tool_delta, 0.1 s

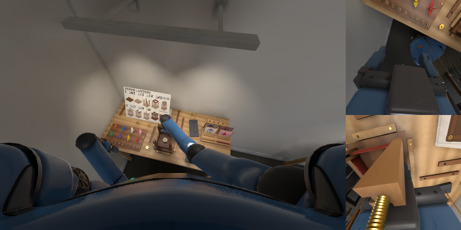R -47 893 390, 1 100 1, 23 -1 97, 3. L -395 711 193, -8 99 9, 100 8 0, 94. Base. Camera 965, 0 84 54, 100 0 0

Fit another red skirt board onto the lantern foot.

R500500508500500500512 L500500500 B500500500
